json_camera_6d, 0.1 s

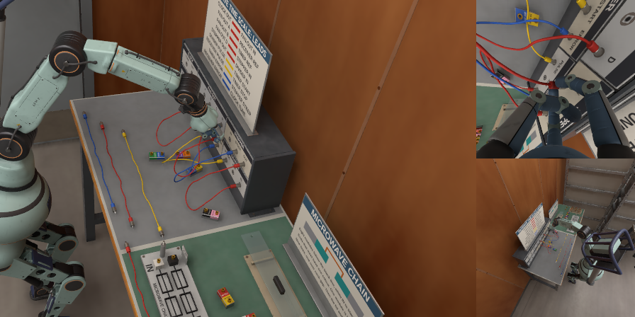R -79 -69 1828, 29 55 78, 86 -50 4, 17, tips 0 28 101, 11 2 143, -10 2 143. Base. Camera 1418, 16 -72 -68
{"arm": {"position": [-0.079, -0.069, 1.828], "rotation": [-0.414, -0.668, 0.619, 0.864, -0.503, 0.035], "gripper": 0.017, "thumb": [0.000, 0.028, 0.101], "index": [0.011, 0.002, 0.143], "middle": [-0.010, 0.002, 0.143]}, "base": [0.000, 0.000, 0.000]}

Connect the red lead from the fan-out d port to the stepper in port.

{"arm": {"position": [-0.069, -0.063, 1.841], "rotation": [-0.399, -0.676, 0.619, 0.871, -0.491, 0.025], "gripper": 0.014, "thumb": [0.000, 0.028, 0.101], "index": [-0.008, -0.001, 0.132], "middle": [0.009, -0.001, 0.131]}, "base": [0.000, 0.000, 0.000]}
